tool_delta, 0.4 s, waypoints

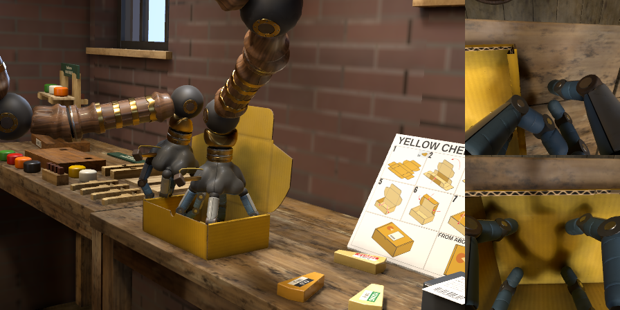R -22 432 1477, -1 100 1, 12 -1 99, 101, tips 0 -62 178, 58 0 178, 0 58 178, -60 0 177. L -162 405 1634, -20 97 16, -97 -22 10, 76, tips 0 25 179, -25 -2 112, 2 -71 179, -25 1 179. Base. Camera 452, 1 16 99, 100 -4 0

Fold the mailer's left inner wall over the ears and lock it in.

R500499518496503499501t500501501i502500500m500501500r499501502 L503495496510509501488t500501501i497504501m497512500r500500500 B500500500
